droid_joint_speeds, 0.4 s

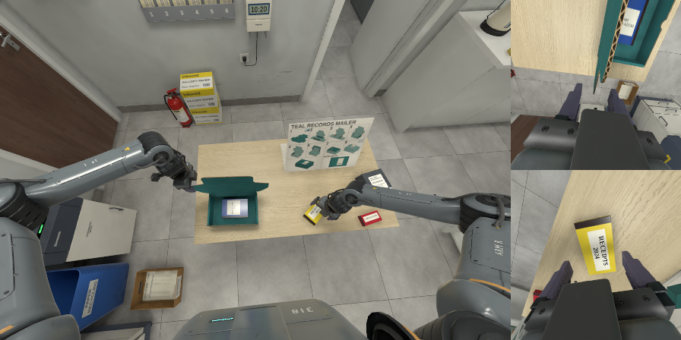R joints 57 59 -113 100 -41 -24 -7, 303 -346 875, 0 0 -100, 76 66 0, 94. L joints 80 44 -106 98 -70 -8 51, 449 246 1038, -3 0 -100, -100 6 3, 50. Torso joints 639. Base. Camera 215 -5 1745, 36 -3 -93, -9 -100 0

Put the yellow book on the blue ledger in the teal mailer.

[-0.24, 0.00, 0.29, -0.08, -0.04, -0.03, 1.67, 0.00, 0.00, 0.00, 0.00, 0.00, 0.00, 0.00, 0.00, 0.47, -0.001, 0.000, 0.000, 0.000]
